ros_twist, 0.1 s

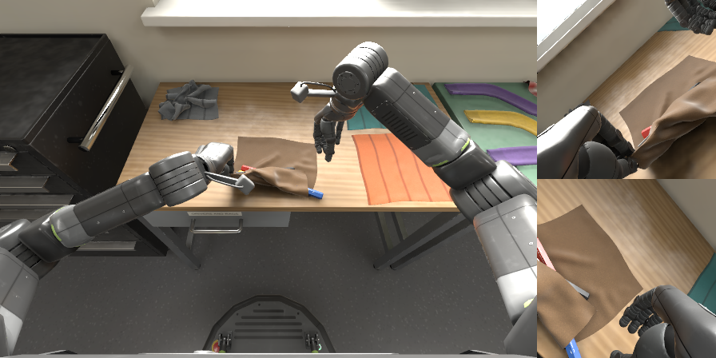R 489 -140 883, -42 -8 -91, 89 15 -42, 29, tips 15 25 125, 21 69 125, 4 69 126, -12 70 122, -27 72 109. L 444 101 850, 17 -4 -98, -97 19 -17, 0, tips 13 -41 125, 20 -52 126, 3 -48 126, -13 -47 122, -27 -49 109. Base. Head 0 52. Camera 101 0 1337, 56 0 -83, 0 -100 0

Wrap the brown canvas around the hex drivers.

right_twist: {linear: {x: 0.000, y: 0.000, z: 0.000}, angular: {x: 0.00, y: 0.00, z: 0.00}}
right_gripper: {position: 0.029}
right_thumb: {thumb_x: 0.000, thumb_y: 0.000, thumb_z: 0.000}
right_index: {index_x: 0.000, index_y: 0.000, index_z: 0.000}
right_middle: {middle_x: 0.000, middle_y: 0.000, middle_z: 0.000}
right_ring: {ring_x: 0.000, ring_y: 0.000, ring_z: 0.000}
right_little: {little_x: 0.000, little_y: 0.000, little_z: 0.000}
left_twist: {linear: {x: -0.046, y: -0.001, z: -0.015}, angular: {x: -0.06, y: -0.16, z: 0.04}}
left_gripper: {position: 0.000}
left_thumb: {thumb_x: 0.000, thumb_y: 0.000, thumb_z: 0.000}
left_index: {index_x: 0.000, index_y: 0.000, index_z: 0.000}
left_middle: {middle_x: 0.000, middle_y: 0.000, middle_z: 0.000}
left_ring: {ring_x: 0.000, ring_y: 0.000, ring_z: 0.000}
left_little: {little_x: 0.000, little_y: 0.000, little_z: 0.000}
cmd_vel: {linear: {x: 0.000, y: 0.000}, angular: {z: 0.00}}
head: {pan: 0.00, tilt: 0.00}
